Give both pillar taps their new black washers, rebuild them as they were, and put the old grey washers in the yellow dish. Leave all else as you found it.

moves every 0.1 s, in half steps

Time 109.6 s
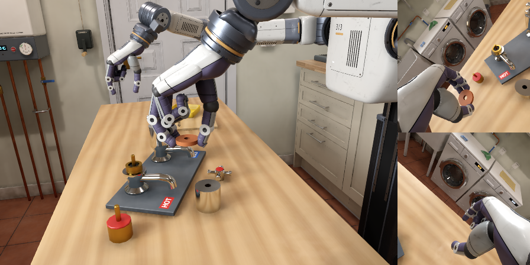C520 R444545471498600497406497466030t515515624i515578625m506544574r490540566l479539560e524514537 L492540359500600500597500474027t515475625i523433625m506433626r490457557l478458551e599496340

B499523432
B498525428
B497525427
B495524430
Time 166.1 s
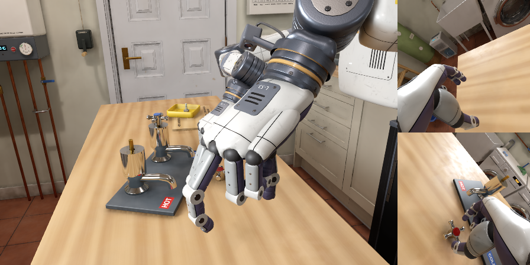C520 R509578415500600500415500447029t515516625i515577625m506544574r490540566l479539560e525533512 L510547325500600500585500552077t515499625i524407626m506407625r490459566l479461560e612504319

R498520501500490500500t500505500
R500532503t500504500i500496500
R501536502t500504500i500496500
R502534499t500504500i500496500
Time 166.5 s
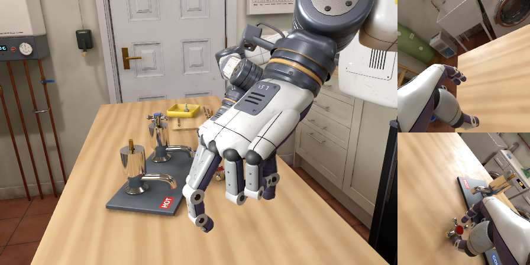C520 R509583415500600500418500443020t516522625i515571625m506544574r490540566l479539560e526535513 L510547325500600500585500552077t515499625i524407626m506407625r490459566l479461560e612504319

R500524500t500504500i500496500
R500512500t499505500i499496500
R500504500t499505500i499496500
Rt500505500i500496500
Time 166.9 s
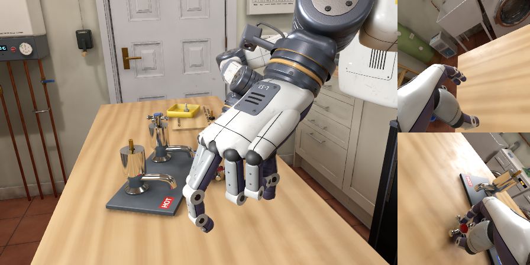C520 R509586415500600500418500443013t515528625i515567625m506544574r490540566l479539560e526537513 L510547325500600500585500552077t515499625i524407626m506407625r490459566l479461560e612504319

Rt500505500i501495500
Rt500505500i501495500
Rt500502500i500499500
Rt501508498i501493498m500500499r500500499l500500499
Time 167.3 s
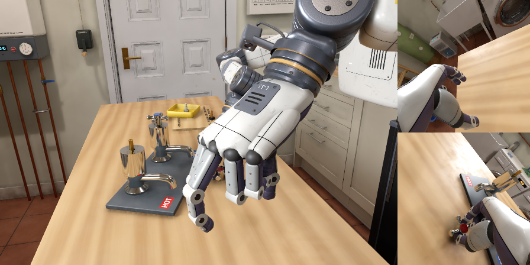C520 R509586415500600500418500443009t515530625i515564626m506544574r490540566l479539560e526537513 L510547325500600500585500552077t515499625i524407626m506407625r490459566l479461560e612504319

Rt502514495i502487496m500500497r500500497l501500497
Rt502517494i503483494
Ri502484494m500500497r500500497l501501497
Rt501511497i501487497m500500497r500500497l501500497
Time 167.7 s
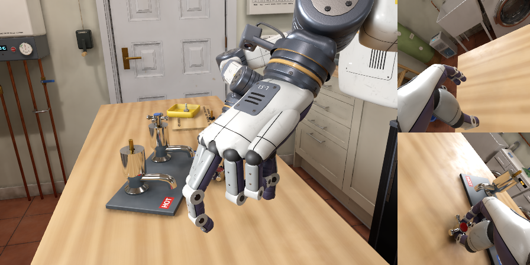C520 R509586415500600500418500443006t515533624i516563625m506544571r491540563l479539557e526537513 L510547325500600500585500552077t515499625i524407626m506407625r490459566l479461560e612504319

R500494500t500507498i500492498m500500497l500500498
R500482500m500500497r500500497l500500498
R488458497m500500497l500500498
R464432489t501508498m500500497r499501498l500501498
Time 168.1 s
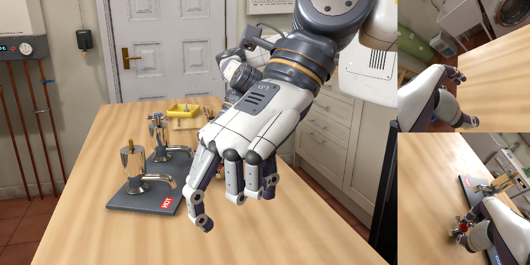C520 R508583415500600500418500443007t515531624i515563625m506544567r491540559l479539554e526535513 L510547325500600500585500552077t515499625i524407626m506407625r490459566l479461560e612504319

R434412480500502500500t501509498m500500497e485446476
R411402472500504500500t501511497i502490497m500500497r500501499l500501499e484434462
R395404467500504500500t501513496i502488496m500501498r500501498l500501499
R388410465500504500500t501515496i502487496
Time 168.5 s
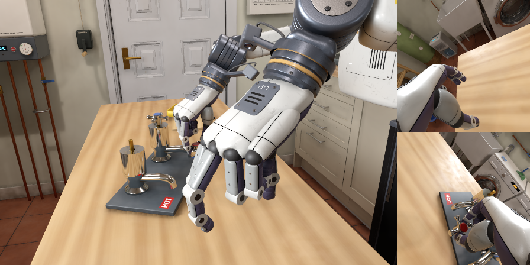C520 R493565410500600500417500445007t515532624i515563625m507544563r490541557l479541552e523524507 L510547325500600500585500552077t515499625i524407626m506407625r490459566l479461560e612504319

R385416464t501516495i502485495r500501499l500501499
R381420462498504501500t502518494i503484494r500502499
R386436466
R401462469
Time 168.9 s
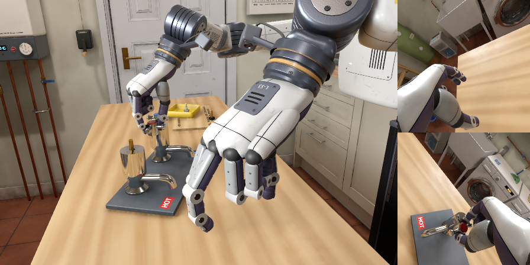C520 R471550403501600500416501446006t515533624i516563625m507545563r490543556l478542551e524515492 L510547325500600500585500552077t515499625i524407626m506407625r490459566l479461560e612504319

R431490479501502502500
R464514489
R490522497
hold
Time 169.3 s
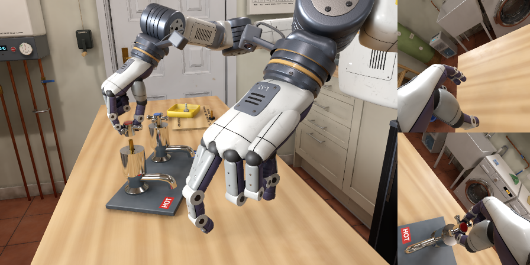C520 R462550400501600501415501447006t515533624i516563625m507545563r490543556l478542551e526513483 L510548325500600500585500552077t515499625i524407626m506407625r490459566l479461560e612504319

hold
hold
hold
R500500500
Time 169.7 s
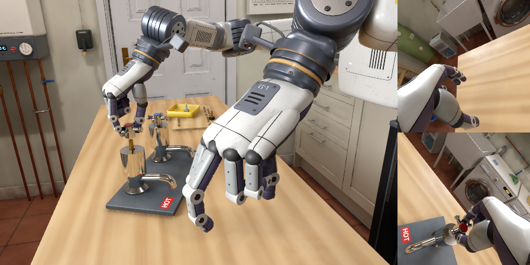C520 R462551400500600500415500447006t515533624i516563625m507545563r490543556l478542551e526514483 L510547325500600500585500552077t515499625i524407626m506407625r490459566l479461560e612504319

R498502504
R498506507
R499510506
R500512503
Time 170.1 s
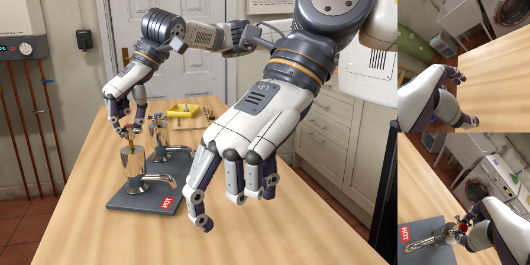C520 R462552401500600500415500447006t515533624i516563625m507545563r490543556l478542551e526515484 L510547325500600500585500552077t515499625i524407626m506407625r490459566l479461560e612504319

R500512500
R500512500
R500512500e500498503
R501512502t503517495m500500499
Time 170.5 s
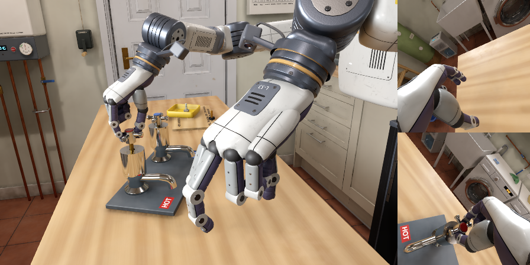C520 R462555401500600500415500447006t515533624i516563625m507545563r490543556l478542551e526516484 L510547325500600500585500552077t515499625i524407626m506407625r490459566l479461560e612504319

R500510500
R500512500
R500512500
R500512500
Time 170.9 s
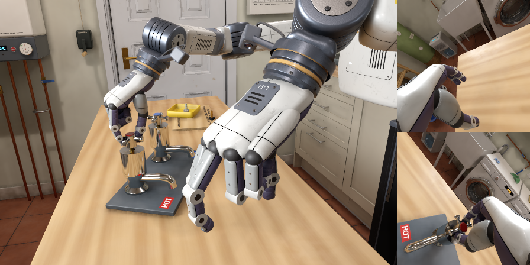C520 R462557401500600500415500447006t516533624i516563625m507545562r490543556l478542551e526516485 L510547325500600500585500552077t515499625i524407626m506407625r490459566l479461560e612504319

hold
hold
hold
R500502500t501509498i501492498
R500502500500498500500t500501500i500499500
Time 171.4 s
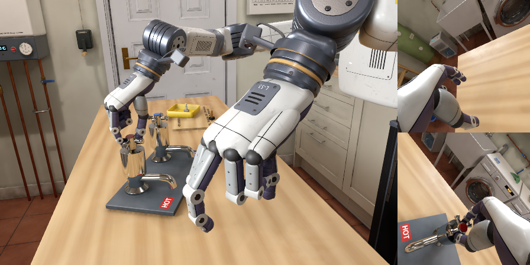C520 R462558401500600500415500447007t516532625i516563625m507545562r490543556l478542551e526517485 L510547325500600500585500552077t515499625i524407626m506407625r490459566l479461560e612504319

Rt500498500i500502500
Rt500496500i500504500
R500498500
R500492500500502500500
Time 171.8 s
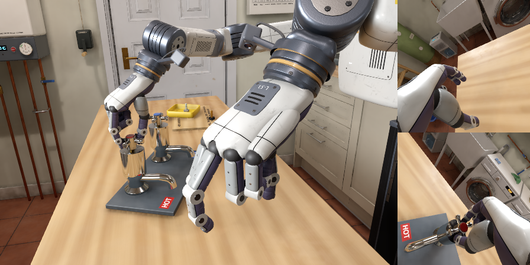C520 R462558401500600500416500446013t516528625i516567625m507545562r490543556l478542551e526517485 L510548325500600500585500552077t515499625i524407626m506407625r490459566l479461560e612504319

R500478500t500497500i499500500m500499505r500498503l500500502
R500470500m500499506r500498506l500499503
R502466496m500500506r500499504l501497504
R504470495i500501500m500500504r500500502l501498505
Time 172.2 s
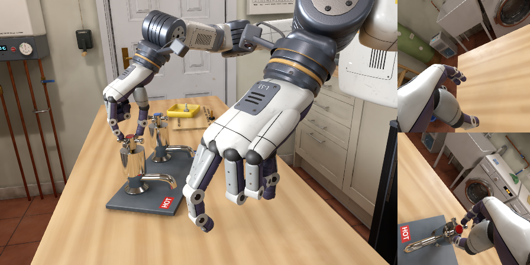C520 R462552401500600500415500447015t516526625i515567625m507544568r490541561l479540555e526514484 L510547325500600500585500552077t515499625i524407626m506407625r490459566l479461560e612504319

Rt499500500m500501504r500500502l500500503
R502492499m500500502l500500503
Rm500500502r500500502
Rm499500502r500500502
Rl500500501
